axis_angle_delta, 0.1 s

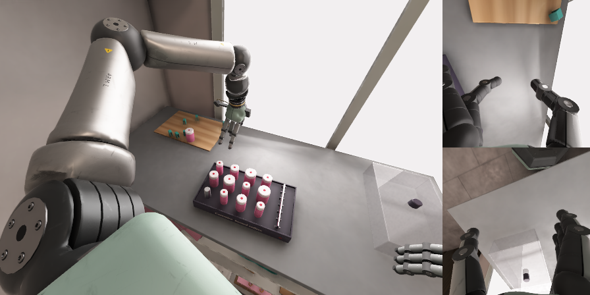R 453 -253 149, 0 0 -100, 0 100 0, 126, tips 0 -75 145, 23 74 147, 0 74 147, -23 74 147. L 617 388 131, 24 10 -96, 96 14 26, 50, tips 0 34 144, 23 -102 130, 0 -33 147, -23 -103 129. Base. Head 40 44. Camera 118 54 588, 55 47 -69, 65 -76 0

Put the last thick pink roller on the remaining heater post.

right position: 0.0 0.0 0.0; rotation: -0.08 -0.98 -0.18 0.1; ring: 0.0 0.0 0.0
left position: 0.1 3.5 -0.5; rotation: -0.82 -0.04 0.57 8.7; gripper: 5.0; thumb: 0.0 0.0 0.0; index: 0.0 0.0 0.0; middle: 0.0 0.0 0.0; ring: 0.0 0.0 0.1
